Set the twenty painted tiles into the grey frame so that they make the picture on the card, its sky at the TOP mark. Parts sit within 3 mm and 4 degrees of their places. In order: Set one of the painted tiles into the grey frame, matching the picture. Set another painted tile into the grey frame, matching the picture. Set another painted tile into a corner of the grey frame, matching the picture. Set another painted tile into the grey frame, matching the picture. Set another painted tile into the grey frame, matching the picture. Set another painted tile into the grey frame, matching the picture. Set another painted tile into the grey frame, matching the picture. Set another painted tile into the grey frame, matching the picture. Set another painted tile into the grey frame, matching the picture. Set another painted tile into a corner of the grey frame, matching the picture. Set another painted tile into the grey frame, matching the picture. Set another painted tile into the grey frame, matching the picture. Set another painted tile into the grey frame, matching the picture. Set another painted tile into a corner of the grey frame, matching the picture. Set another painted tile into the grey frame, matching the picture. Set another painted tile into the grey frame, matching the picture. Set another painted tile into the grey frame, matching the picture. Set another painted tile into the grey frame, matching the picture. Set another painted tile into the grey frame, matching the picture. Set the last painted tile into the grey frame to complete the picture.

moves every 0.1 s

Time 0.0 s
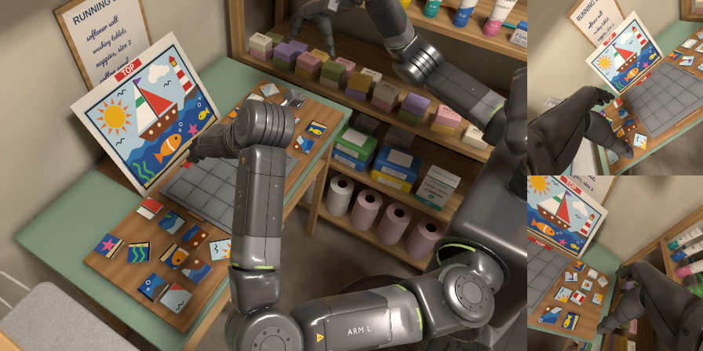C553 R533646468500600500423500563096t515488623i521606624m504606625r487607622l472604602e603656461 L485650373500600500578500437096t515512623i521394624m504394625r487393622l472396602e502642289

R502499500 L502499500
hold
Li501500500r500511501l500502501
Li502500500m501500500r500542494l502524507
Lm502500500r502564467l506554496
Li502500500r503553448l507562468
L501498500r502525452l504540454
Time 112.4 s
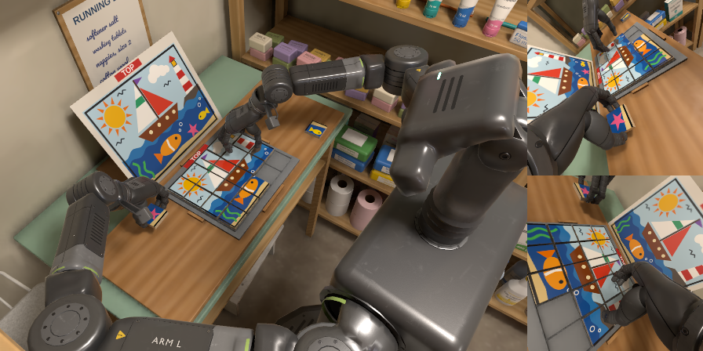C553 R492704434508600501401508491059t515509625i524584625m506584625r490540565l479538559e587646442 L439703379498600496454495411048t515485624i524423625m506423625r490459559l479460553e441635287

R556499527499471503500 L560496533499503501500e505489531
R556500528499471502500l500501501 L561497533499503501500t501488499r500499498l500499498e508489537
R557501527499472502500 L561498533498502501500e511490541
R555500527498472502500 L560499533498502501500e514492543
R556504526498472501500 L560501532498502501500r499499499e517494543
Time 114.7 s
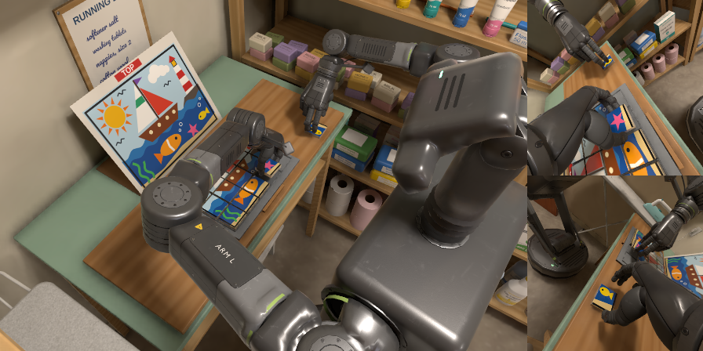C553 R543707460500600500448500414059t515509625i524584625m506584625r490540566l479539560e614643439 L507705417493599489446487417048t515486624i524423625m506423625r490458556l478459551e465634335

hold
L500498498
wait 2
R500505499 L500505500
R500512500500499500500 L500510500e503515501
R500516500 L500513500e503519500
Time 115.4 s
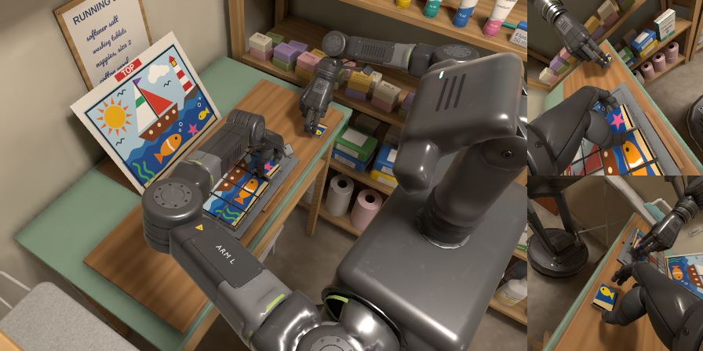C553 R543709460500600500449500414059t515509625i524584625m506584625r490540566l479539560e613644439 L506707417492599489446486417048t515486624i524423625m506423625r490458556l478459551e466636335

R500516500t500502500i500497500m500497500 L500510500t501491499i499504500m500505499e503516500
R500511499t500505500i500495500m500495500 L500506499t500497500i500501500m500502500e502512499
R500505498m500495500 L501503498t500501500i500499500m500499500e502510500
R501501498t500504500i500495500m500495500 Lt500501500i500499500m500499500
Rt500504500i500495500m500495500 L500498499t500502500i500498500m500498500
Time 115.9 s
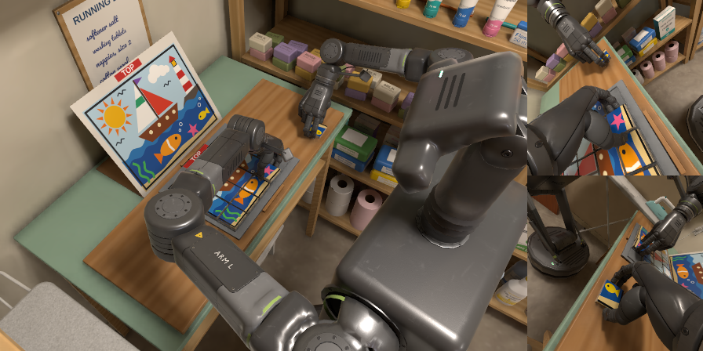C553 R543714460500600500449500414051t515513625i524579625m506579625r490540566l479539560e612646439 L507711418492599489446486417051t515487625i524422625m507422626r490458556l478459551e466642334

Rt500499500i500495500m500495500 L500492499t500502500i500497500m500497500e500502499
R500498499t500503500i500499500m500499500l500500499 L500486498t500505500i500495500m500495500r500501501l500501501e499504498
R500492499t501509499i500498499m500498499r500500498l500500498 L497485494500498500500t500503500r500503503l501502503e495507493
R500485498t501514498i499497499m500497498r500500497l501500497 L490487488501494499500r500502506l500502505e488502488
R498480496500503500500 L477488474501487499500
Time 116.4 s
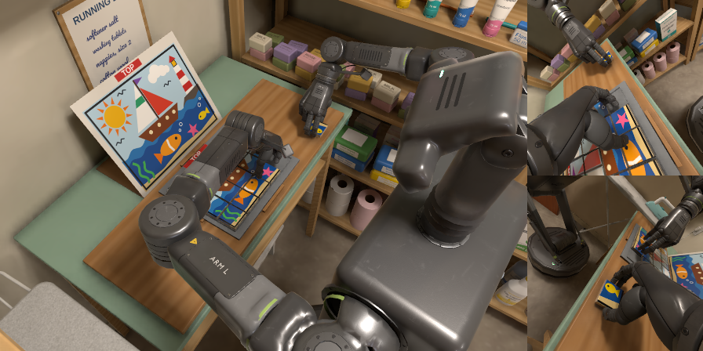C553 R543712460500600500449500414048t515515624i524578625m506578625r490540564l479539558e612645439 L505706416493599489449487415059t515491625i524417625m507417626r490460559l479461554e463643331

R495479493500508500500i499493500m500493499r500500497l501501497 L465486460502480499500l500500502
R488480487499517501500r500500497 L457486449502475499500r500500502l501500502
R484483480498526502500i500492499l500500498 L455487445502473499500r500500502
R480488475498533502500t500512499i500493499r500500497l500500498 L454488445502473499500e470489439
R479492474498537503500 L454489445502473500500t500499500r500500502l500500502e476490438
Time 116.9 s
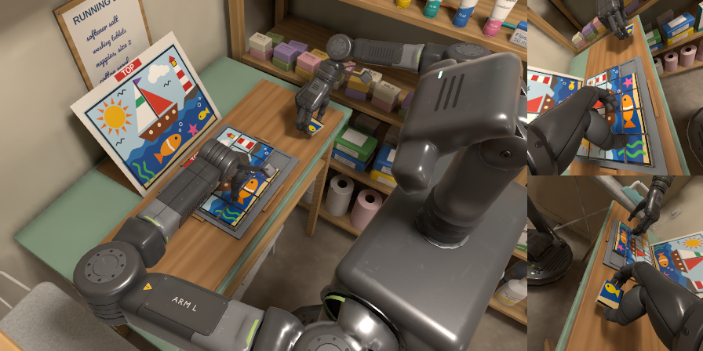C553 R537704454498600498425498434047t515514624i524577625m506577625r490540560l479540555e621641437 L486700394499600491485491401060t515491625i524416625m507416626r490460563l479461557e446638305

R478495474499538503500 L454490445501473500500r500500502e482493438
R478497474499537503500m500495499r500501498l500501498 L455492446501473500500r500500502l500500502e488496440
R479498475499533503500 L458494451501475500500e493497445
R481499477499530504500 L462495456501478500500e497498450
R483499480500527503500t501513498i499495499r499501498l500501499 L466496460501480500500e500497456
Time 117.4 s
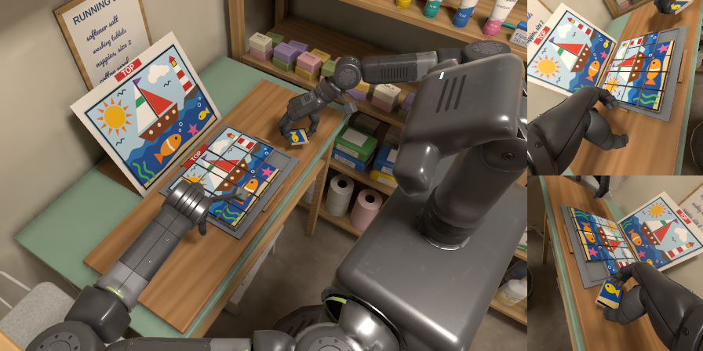C553 R527703442493600499401493487047t515514624i524577625m507577625r490541558l479541552e628638435 L465696369502600495528494404059t515490625i524416625m507416626r490460566l478461559e440636276

R484500480500526503500 L468497462501481501500
R484501480500526503500 L468497462501481501500
R483502479500527503500m499494498r500502499l500500499e489522501 L466497459501480501500
R481502478501530502500 L460497453501476501500
R482502479501530502500 L457498449501475502500
